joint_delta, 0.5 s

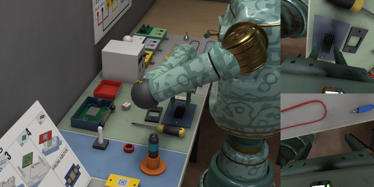R joints -27 7 45 134 153 144 96, 148 -438 19, 0 0 -100, 0 -100 0, 110. L joints 64 10 -96 116 95 -115 -124, 262 -15 44, 0 0 -100, 100 1 0, 44. Torso joints 359. Base. Camera 56 1288 900, 23 -82 -52, -96 -27 1

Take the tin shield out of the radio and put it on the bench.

R504532527480518517484500 L561493513537576482543500 B500500500
